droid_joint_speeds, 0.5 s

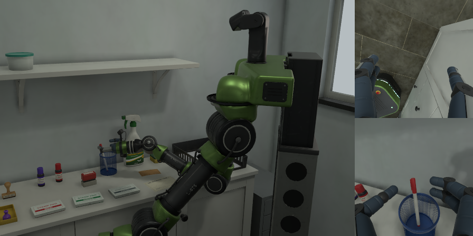R joints 6 9 107 -141 40 -120, 730 -283 941, 92 -38 -14, -38 -93 3, 56, tips 0 -38 136, 12 36 137, -12 36 137. L joints 26 33 55 36 -65 115, 677 440 665, 5 1 -100, 87 -50 4, 126, tips 0 75 145, 12 -74 147, -12 -74 147. Torso joints 482. Camera -26 1244 1549, 24 -93 -27, -97 -26 2

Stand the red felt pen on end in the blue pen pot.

[-0.08, -0.16, 0.43, -0.26, 0.19, 0.30, 0.53, 0.000, 0.000, 0.000, 0.000, 0.000, 0.000, 0.000, 0.000, 0.000, 0.00, 0.00, -0.01, 0.00, 0.00, 0.00, 0.00, 0.000, 0.000, 0.000, 0.000, 0.000, 0.000, 0.000, 0.000, 0.000, 0.000]
